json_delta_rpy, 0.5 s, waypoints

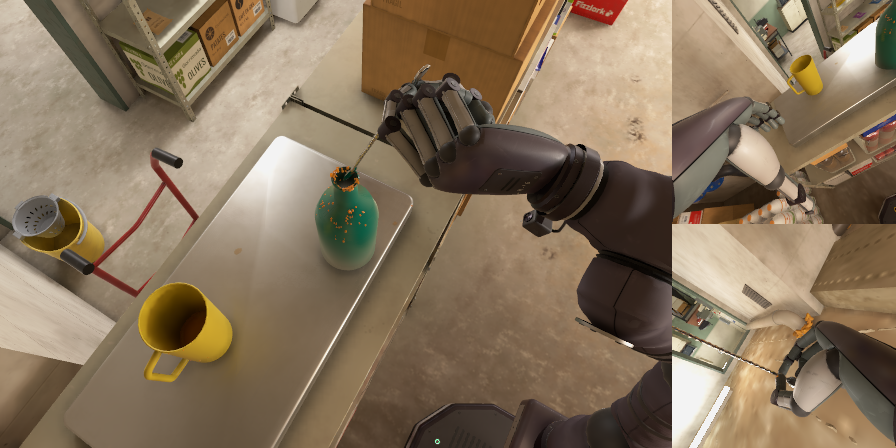R 622 -234 1812, 86 -51 10, 48 86 18, 0, tips 18 32 122, 18 46 124, 7 38 65, -9 37 58, -23 36 52. L 456 195 1587, 0 0 -100, -100 0 0, 114, tips 15 24 137, 21 -109 141, 4 -109 140, -13 -110 136, -28 -111 118. Camera 522 43 2123, 24 -34 -91, -86 -51 -4

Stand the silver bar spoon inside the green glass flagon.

{"right": {"position": {"x": 80.1, "y": -6.8, "z": -161.9}, "rotation": {"roll": 1.5, "pitch": 18.5, "yaw": 0.2}, "thumb": {"thumb_x": 1.1, "thumb_y": 12.6, "thumb_z": -4.4}, "index": {"index_x": 3.0, "index_y": -13.7, "index_z": -10.6}, "ring": {"ring_x": 0.0, "ring_y": 0.0, "ring_z": -0.1}, "little": {"little_x": 0.0, "little_y": 0.1, "little_z": 0.0}}, "left": {"position": {"x": -0.1, "y": 0.0, "z": 0.0}}}
